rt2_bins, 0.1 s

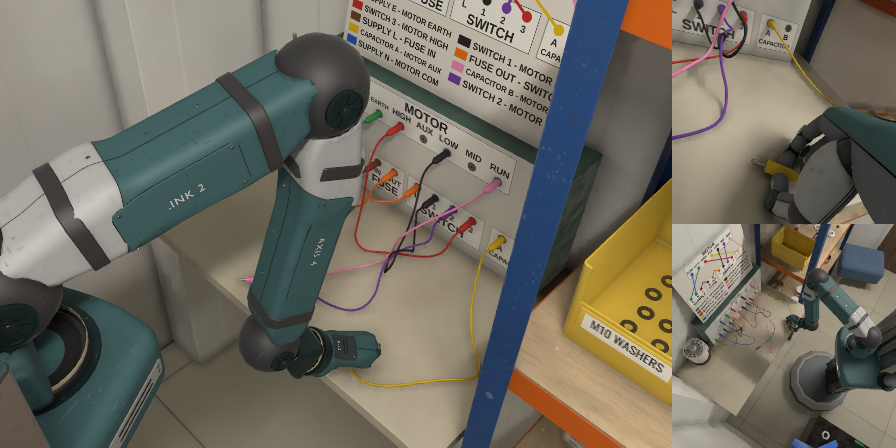R 378 -241 796, 35 14 -93, 37 -93 0, 1, tips 18 34 106, 20 55 108, 6 45 63. Base. Camera -258 -393 1717, 69 19 -70, 27 -96 1

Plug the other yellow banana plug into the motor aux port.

0 129 127 128 132 117 119 255 128 128 128 128 128 128 128 128 128 128 128 128
